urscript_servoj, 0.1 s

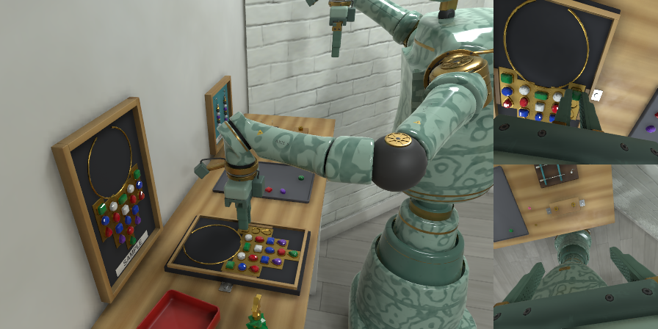R joints 125 32 -79 117 -101 126 -133, 333 -100 300, 0 0 -100, 0 -100 0, 110. L joints 77 67 -71 89 117 -109 56, 487 443 41, -1 1 -100, 0 -100 -1, 14. Torso joints 324. Base. Camera 301 1080 558, 23 -84 -49, -97 -25 -4
servoj([2.1880, 0.5500, -1.3777, 2.0376, -1.7602, 2.1923, -2.3293]) # right
rq_move(0) # right
servoj([1.3363, 1.1619, -1.2468, 1.5506, 2.0363, -1.9035, 0.9755]) # left
rq_move(223) # left
set_torso([0.324])
set_base([0.000, 0.000, 0.0000])

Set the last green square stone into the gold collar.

servoj([1.3247, 1.1581, -1.2477, 1.5474, 2.0233, -1.8875, 0.9724]) # left
rq_move(239) # left
set_base([0.000, 0.000, 0.0002])
